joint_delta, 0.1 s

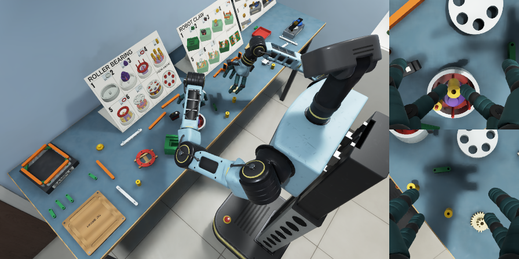R joints 21 52 -19 120 -113 88 -104, 460 -220 129, 25 32 -91, 80 -61 0, 84, tips 19 -50 131, 19 50 131, -19 49 131, -19 -49 131. L joints 55 7 -58 78 45 -90 105, 536 -30 89, 20 -17 -97, -64 -77 0, 112, tips 19 66 131, 19 -66 131, -19 -15 130, -19 15 130. Torso joints 699. Base. Camera 40 538 1030, 35 -41 -84, -76 -65 0

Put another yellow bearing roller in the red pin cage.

R500500500500500500500501t500500500i500500500m500501500r500500500 L499500500499500502499500i500500500m500513495r500487495 B500500500
